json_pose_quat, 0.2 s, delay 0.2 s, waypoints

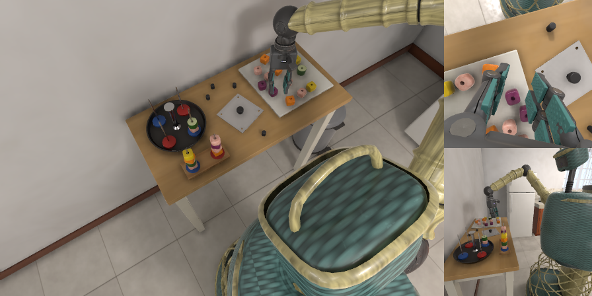R 639 -126 117, -22 5 -97, 22 98 1, 37. Base. Camera 50 148 905, 44 -3 -90, -19 -98 -6
{"arm": {"position": [0.639, -0.126, 0.117], "rotation": [0.111, -0.109, -0.988, -0.015], "gripper": 0.037}, "base": [0.000, 0.000, 0.000]}

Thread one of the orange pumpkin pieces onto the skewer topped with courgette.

{"arm": {"position": [0.647, -0.179, 0.079], "rotation": [0.110, -0.028, -0.994, -0.002]}}
